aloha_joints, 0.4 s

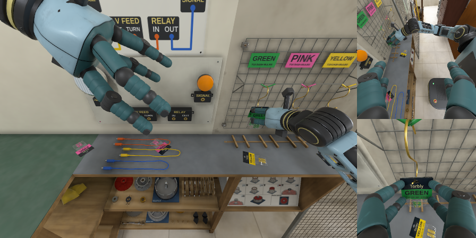R joints 23 59 -7 127 38 -71 127, 565 -316 213, 88 0 -47, -1 -100 -1, 44, tips 19 -30 131, 19 30 131, -19 31 131, -19 -29 131. L joints 94 38 -36 112 -62 88 -93, 334 33 428, 8 -77 -63, -100 -2 -9, 112, tips 19 66 131, 19 -66 131, -19 -66 131, -19 66 131. Torso joints 622. Base. Head 0 37. Camera 140 -1 516, 80 0 -61, 0 -100 0
[1.641, 0.668, -0.625, 1.955, -1.075, 1.537, -1.615, 1.00, 0.019, 0.066, 0.131, 0.019, -0.066, 0.131, -0.019, -0.066, 0.131, -0.019, 0.066, 0.131, 0.397, 1.023, -0.122, 2.217, 0.660, -1.246, 2.221, 0.39, 0.019, -0.030, 0.131, 0.019, 0.030, 0.131, -0.019, 0.031, 0.131, -0.019, -0.029, 0.131, 0.622, 0.000, 0.000, 0.000, -0.001, 0.649]

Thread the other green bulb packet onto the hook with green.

[1.641, 0.668, -0.625, 1.955, -1.075, 1.537, -1.615, 1.00, 0.019, 0.066, 0.131, 0.019, -0.066, 0.131, -0.019, -0.066, 0.131, -0.019, 0.066, 0.131, 0.396, 1.023, -0.120, 2.218, 0.659, -1.245, 2.222, 0.56, 0.019, -0.041, 0.131, 0.019, 0.041, 0.131, -0.019, 0.042, 0.131, -0.019, -0.041, 0.131, 0.622, 0.000, 0.000, 0.000, -0.001, 0.649]
